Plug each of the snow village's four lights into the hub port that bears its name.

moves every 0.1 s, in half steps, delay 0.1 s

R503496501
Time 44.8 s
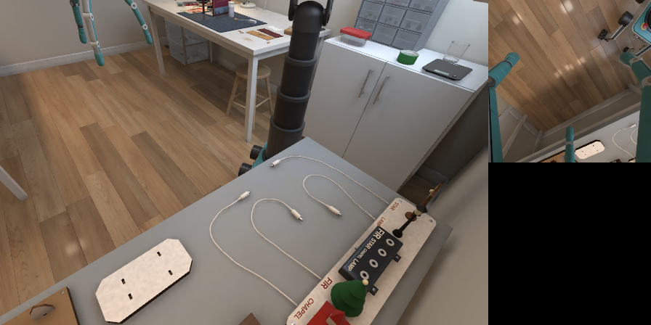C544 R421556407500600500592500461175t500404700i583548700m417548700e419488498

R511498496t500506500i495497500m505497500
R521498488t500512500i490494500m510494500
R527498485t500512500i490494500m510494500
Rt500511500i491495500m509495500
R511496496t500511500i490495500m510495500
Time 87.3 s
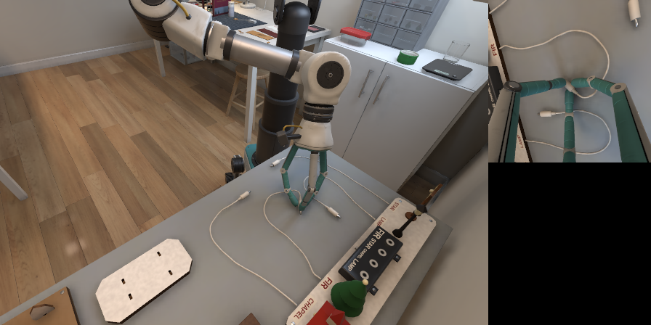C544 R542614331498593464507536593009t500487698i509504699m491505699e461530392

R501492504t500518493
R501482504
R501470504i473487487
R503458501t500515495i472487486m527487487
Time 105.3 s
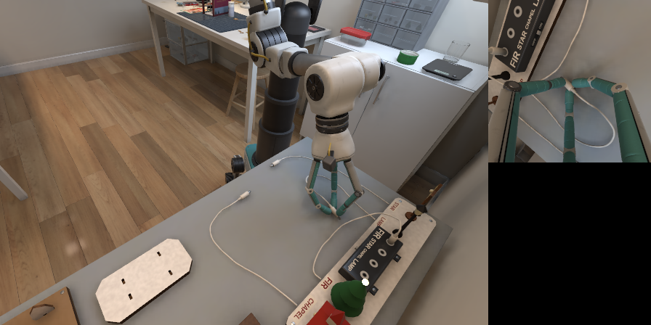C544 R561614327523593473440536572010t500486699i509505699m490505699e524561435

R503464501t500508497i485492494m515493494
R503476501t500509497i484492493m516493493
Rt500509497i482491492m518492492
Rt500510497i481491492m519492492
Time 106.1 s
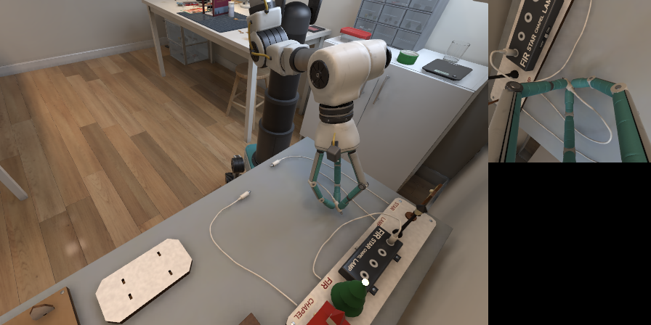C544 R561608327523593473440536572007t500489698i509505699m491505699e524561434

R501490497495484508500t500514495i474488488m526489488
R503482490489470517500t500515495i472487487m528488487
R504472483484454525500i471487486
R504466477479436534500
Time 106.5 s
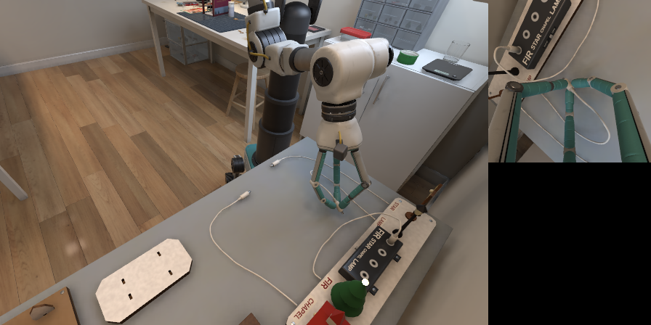C544 R561607326521594471432535564006t500490697i508505699m492505698e523561433

R504460471475424540500e443496447
R504460466475416546500m529488486e435490437
R504462462476414548500e435484431
R504466460479414551500e441478426
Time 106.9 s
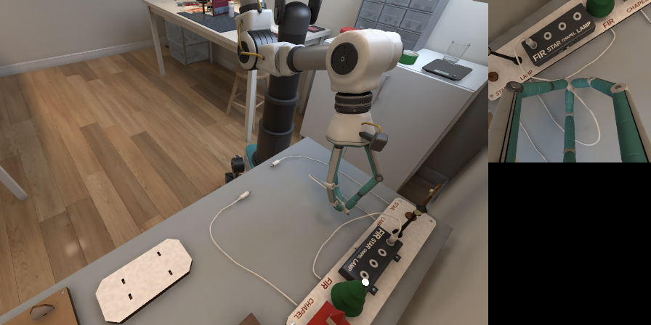C544 R561601321513593466406523527006t500490697i508505699m492505698e516561426

R502468456482414552500t500514495i470487485e448472426
R502472454482414554500e451468425
R503476454484414553500i470488485m530489486e456464425
R503480452487414554500e460460425
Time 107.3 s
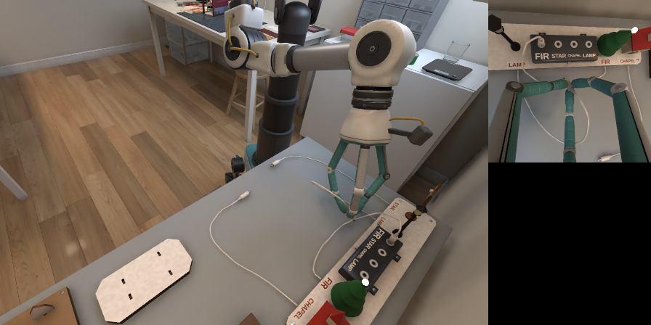C544 R561597313503591460402494479006t500490697i508505699m492505698e507557414

R505484451490416557500e467456425
R504488449491416559500
R505492447493418560500
R506498444495422558500t500517493i474484487m525485487
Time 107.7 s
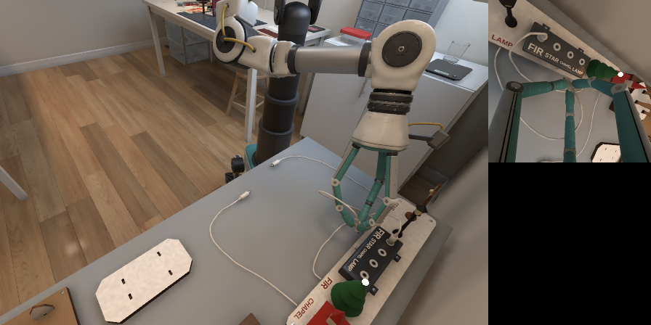C544 R561594305495589454428464440006t500491697i508506699m492505698e502550403

R508504443498430555500
R509512445498444544500
R510516449500458532500
R511520457499474520500
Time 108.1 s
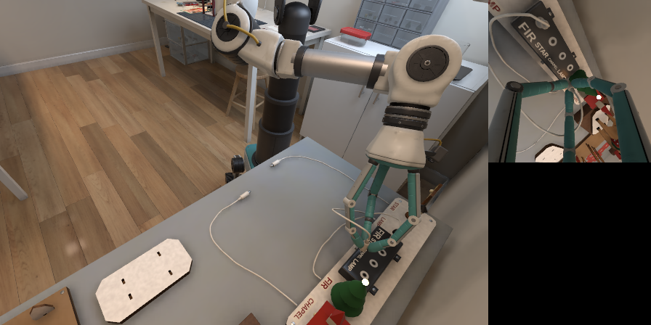C544 R561595295488585449467448421006t500491697i508505699m491504698e502543393

R512520465
R512516476
R509512486
hold
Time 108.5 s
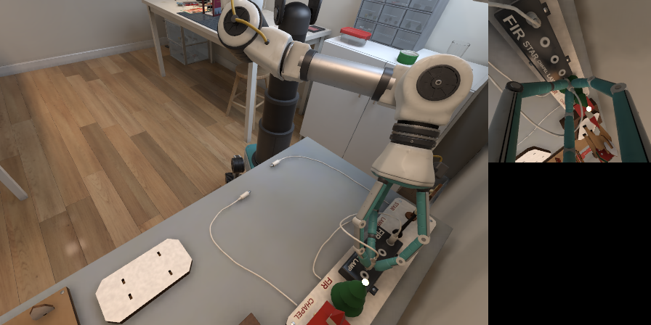C544 R563599289486584448477446419006t500491697i508505699m491504698e506540390

hold
R503498501
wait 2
R503500501501494504500
R503504501505490507500
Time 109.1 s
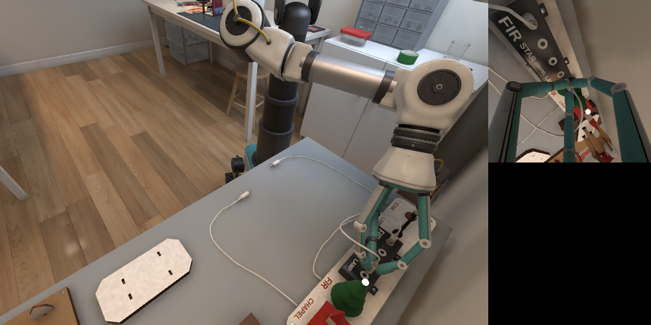C544 R563599289487584448477446419006t500491697i508505699m491504698e507539390

R503510501505486509500
R503514501505488507500
R501516502
R501516504e501496497
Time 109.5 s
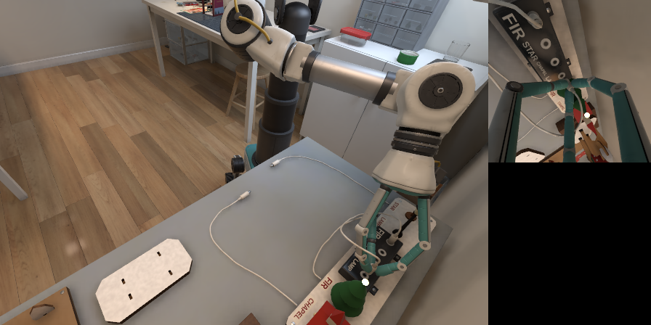C544 R563601289487585449484447417006t500491697i508505699m491504698e507538389

R501516504e501496497
R500514504
hold
R499510503
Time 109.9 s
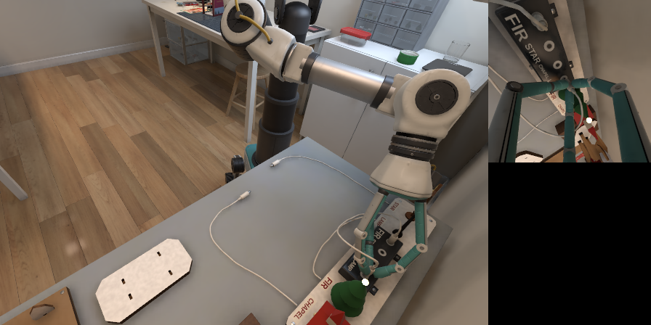C544 R564603289487585449485447416006t500491697i508505699m491505698e507538389

hold
hold
hold
R499506503508500499500t500521491i467480481m533481482
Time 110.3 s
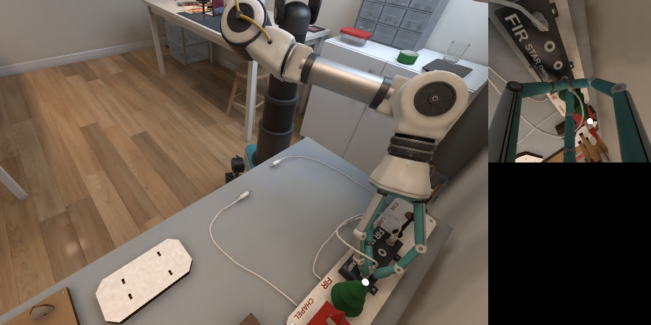C544 R564604289487585449485447416006t500492696i508506699m491505698e507538389

R498506501518500497500t500523490i465479480m535480481
R497506499524500495500
R497508499526500494500
R498512501519500495500
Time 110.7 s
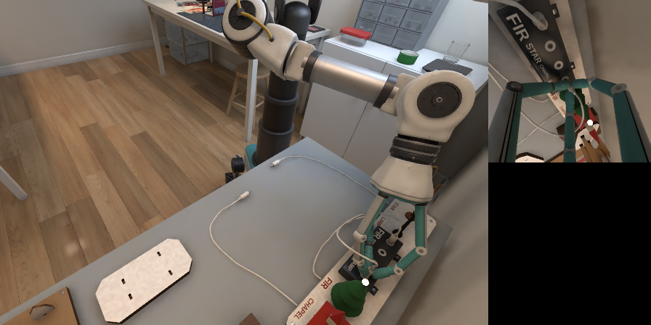C544 R563604288488588454485453413005t500493696i508506699m491505698e508536387

R497514503514500497500
hold
hold
hold
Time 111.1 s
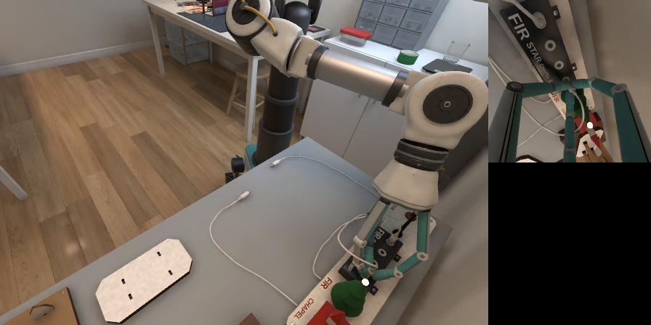C544 R563604288490592461484460410005t500494695i508506699m491506698e510534385

hold
R498512507503488501500
R497512508503474501500
R496512506503466501500
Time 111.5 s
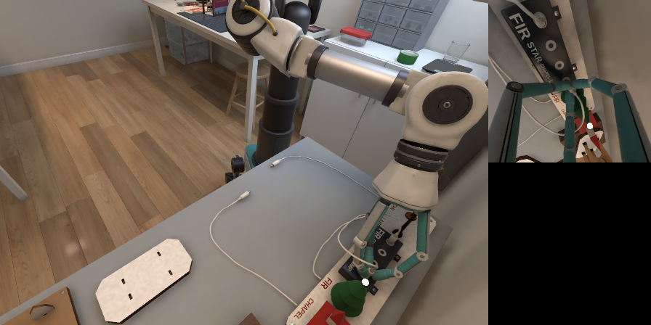C544 R563604288491592461486460409005t500494695i508506699m491505698e510534385

R496512506502468499500
R498512507502490499500
R502512506502518499500
R504512505503542501500
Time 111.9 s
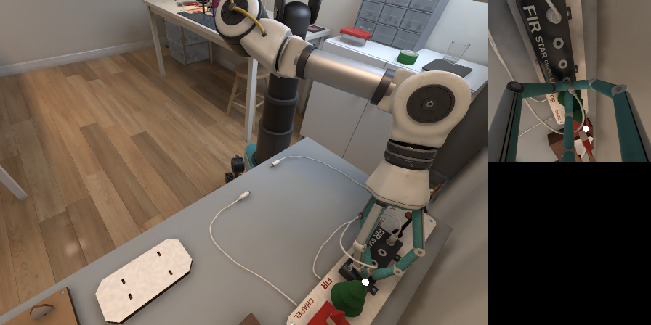C544 R563604288497592460498460408004t500495695i507508698m490504699e505535385

R506512504503554501500
R506512504501554502500
R504512505501544502500
R500512506501520502500
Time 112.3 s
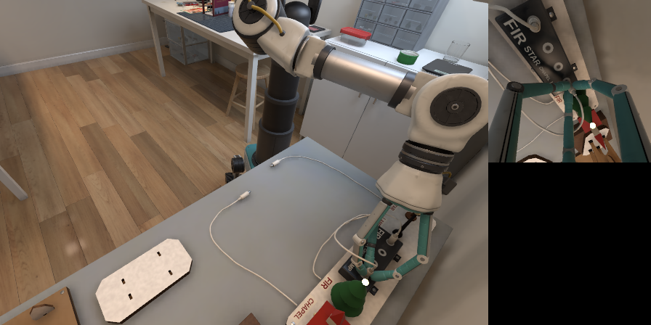C544 R563605288486592463475460412004t500495695i507508698m490504699e514533385

R498510505502496499500e489502498
R496510506502476499500
R488506502500470500500m534492483
R487506505500476500500t500513496i476475484
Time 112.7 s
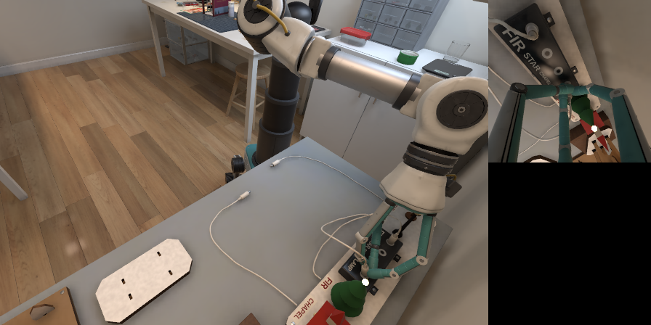C544 R565605289487592463476461411005t500504691i495509695m499488693e516533385

Rt500512496i477474485m526498488
R491504505501494502500t500485508i514495505m496515507
Rt500489508m499513507
Rt500490507m501512506
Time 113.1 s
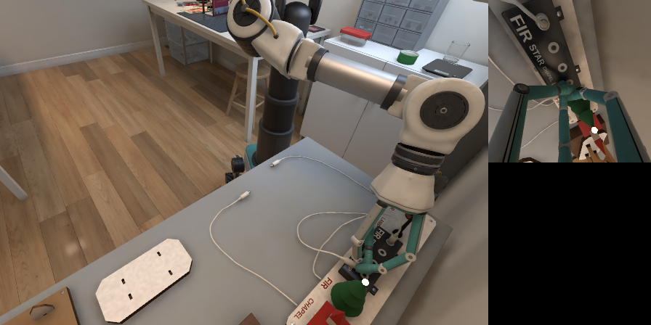C544 R563606289490592462483461409008t500504694i486503692m499487695e510535386

R501496504500500500500t500494505m503513504
Rt500498503
R501500502t500496502i511495505m503513501
R501498502t500494502i513495505m501514502
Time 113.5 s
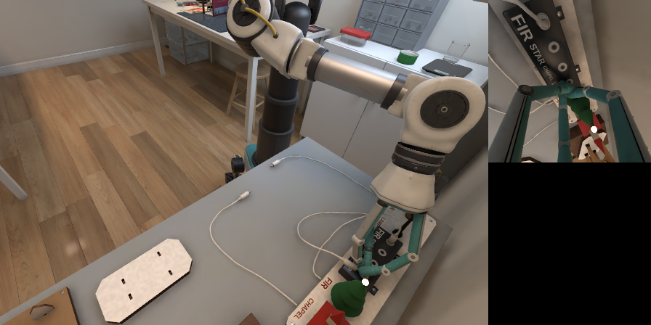C544 R563606289490592462484461409006t500504697i490507694m498488698e510535386

Ri513495505m500514502
hold
Rm501513502
hold
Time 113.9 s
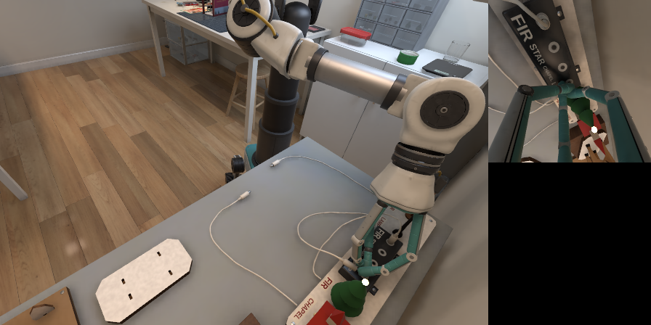C544 R563606289490592462484461409006t500504697i489507695m498488697e510535386

Ri513495504
hold
hold
hold
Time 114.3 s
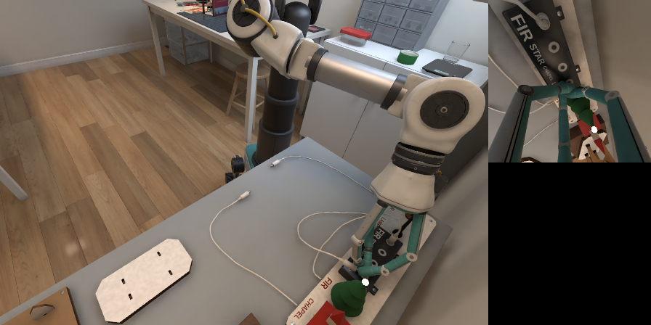C544 R563606289490592462484461409006t500504697i489506695m497488697e510535386

hold
hold
hold
hold
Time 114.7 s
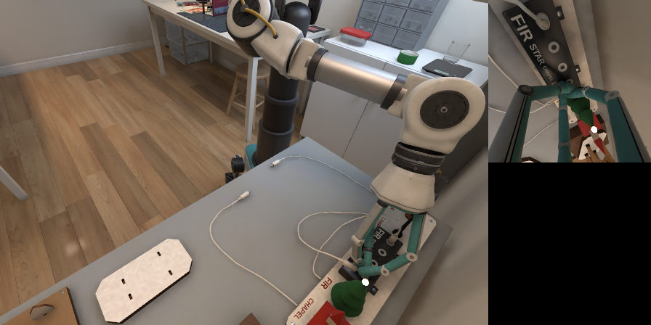C544 R563606289490592462484461409006t500504697i489506695m497488697e510535386

Rt500495502
hold
hold
Rt500494502
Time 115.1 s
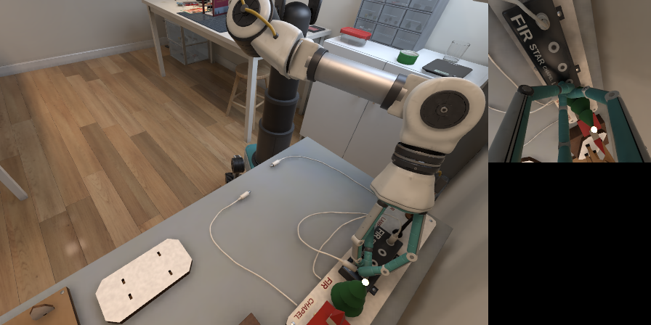C544 R563606289490592462484461409006t500504697i489506695m497488697e510535386

hold
hold
hold
hold
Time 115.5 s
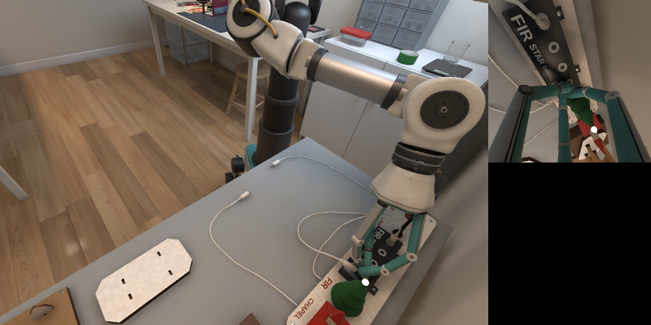C544 R563606289490592462484461409006t500504697i489506695m497488697e510535386

hold
hold
hold
hold
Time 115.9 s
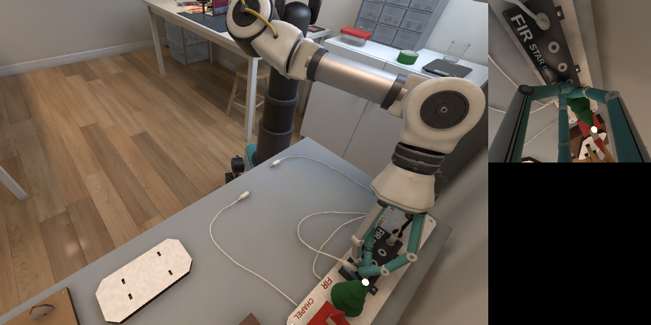C544 R563606289490592462484461409006t500504697i489506695m497488697e510535386

hold
hold
hold
hold
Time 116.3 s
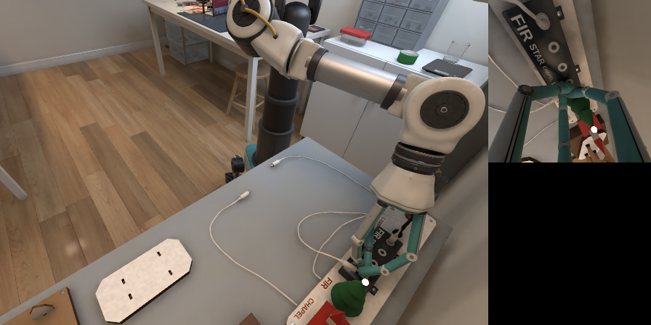C544 R563606289490592462484461409006t500504697i489506695m497488697e510535386

hold
hold
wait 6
R501490504
R501482504i513497504m499511502
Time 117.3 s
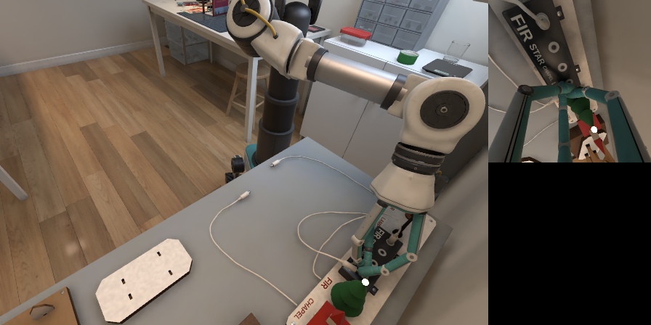C544 R563606289490592462484461409006t500504697i489506695m497488697e510535386

R501472502500508496500t500489502i516499505m495513503
R501462502500518489500t500480502i524503505m487518503
R496460501501540476500t500474502i529507504m482522503
R494462502501560463500i525509504
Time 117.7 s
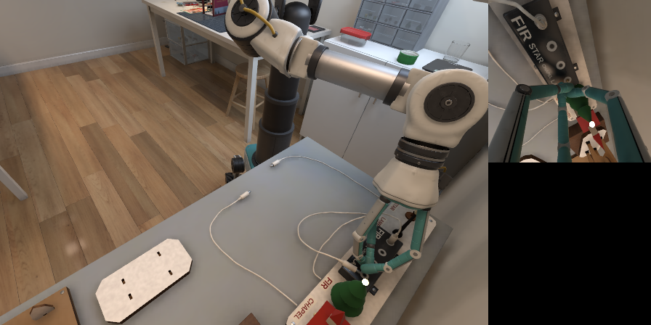C544 R563603289490592463480461410003t500499697i493506696m492489697e510534385

R491466504503576454500i510503500m494509500
R489470504506586448500i504499500m499504500
R485472506508590448500e498518518
R481474507510592449500e498520518
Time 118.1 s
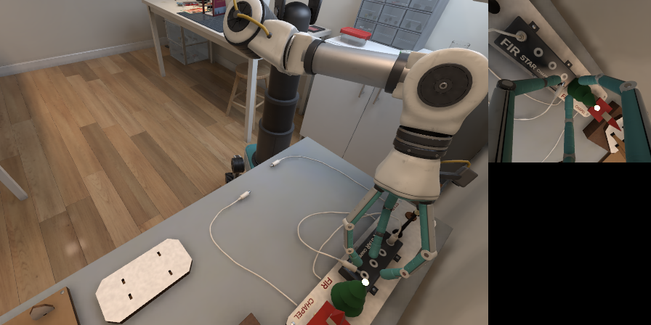C544 R563598289499594466442472424033t500477699i519512699m480511699e509537388

R478480509515592449500e501520519
R474484510517594450500e506522521
R473490513520594452500e511520524
R472496511523594455500e513518523
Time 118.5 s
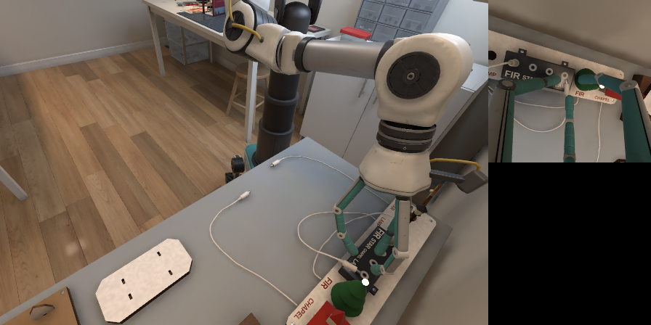C544 R560595291510595471408498462033t500477699i520511699m480511699e509540391

R473502513526594456500e517516521
R475508512528592457500
R478516511527586459500
R481520507527578464500
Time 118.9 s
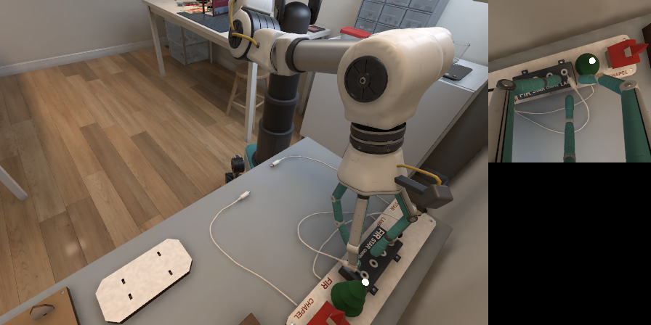C544 R556595292521595476404524513033t500477699i520511699m480511699e511544395

R488522507522560474500
R493520505515540483500
hold
R499504503
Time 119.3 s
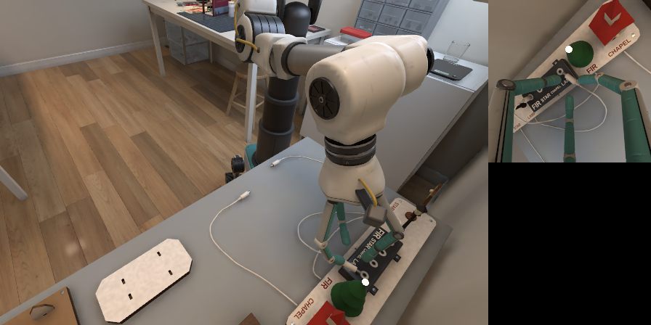C544 R554598293529594480421535549033t500477699i520511699m480512699e515545397

hold
R501498502500502500500
hold
hold
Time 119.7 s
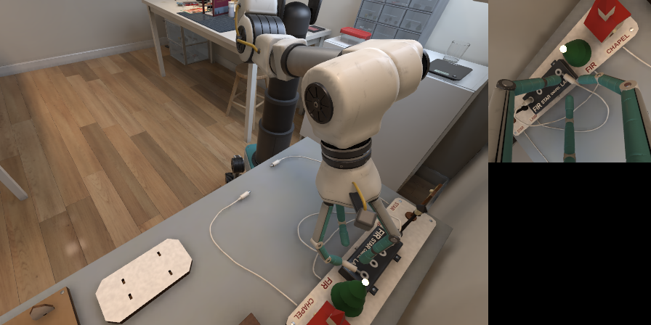C544 R554599293529593480423536553033t500477699i520511699m480512699e515545398

R503510501500498500500t500502500i498499500m502499500
R503522501t500504500i496498500m504498500
R503530501500496500500t500504500m504498500
R503528501t500504500i496498500m504498500
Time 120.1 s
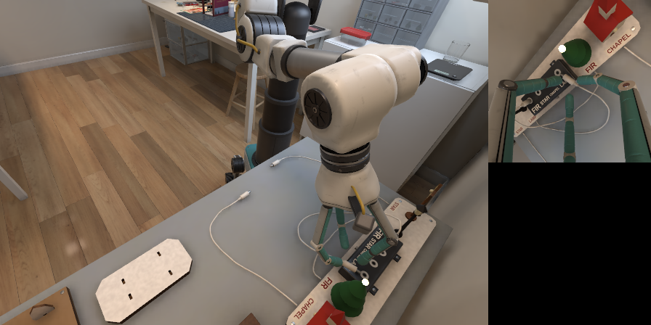C544 R554601293530593480423536553027t500480699i517510699m482510699e515545397

R503522501i497498499m503498499
R501516502t500509497i489493496m512493496
R501512502t500501500i498499500m502499500
R501510502t500508498i491495497m510495497
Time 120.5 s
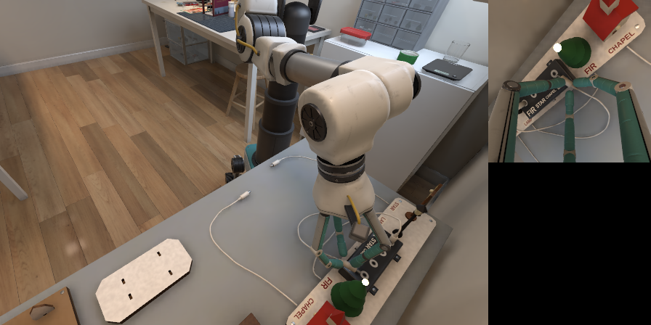C544 R554605293530593480422536552009t500487698i509505697m491505697e515545398

R504506500t500497502i505503503m495503503
R506502500t500497502i505503502m495503502
R508504499t500495502m493504502
R509504496t500496501
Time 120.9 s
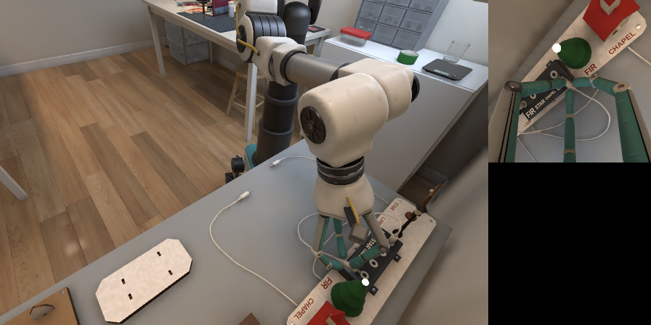C544 R555606293530593480422536552016t500486699i513507699m488507699e515545397

R512504498t500497501m499500500
R510502498t500498501
Rt500499501
hold
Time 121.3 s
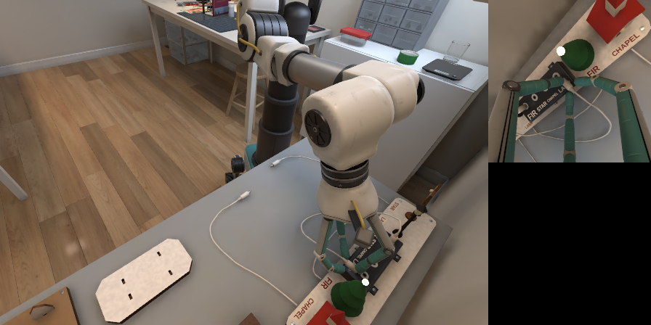C544 R556606292530593480422536552020t500482700i514508699m486508699e516544397

Rt500501500
R503500503i498499500m502499500
Rt500502499i496498500m504498500
Ri496498500m504498500
Ri496498500m504498500
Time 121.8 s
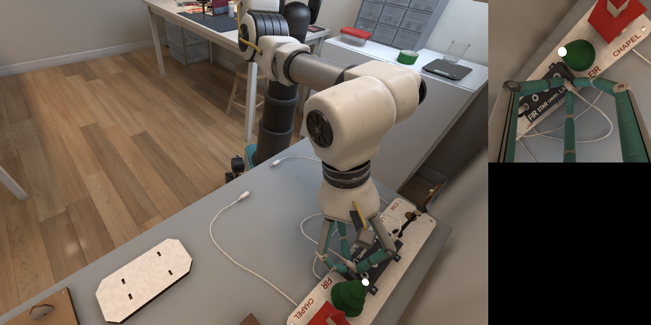C544 R556606292530593480422536552015t500483700i511506699m489507699e516544396

Ri496498500m504498500
Rt500504499i495497498m505497498
Rt500507498i491495496m508495496
R503492503t500509498i489494496m510495496
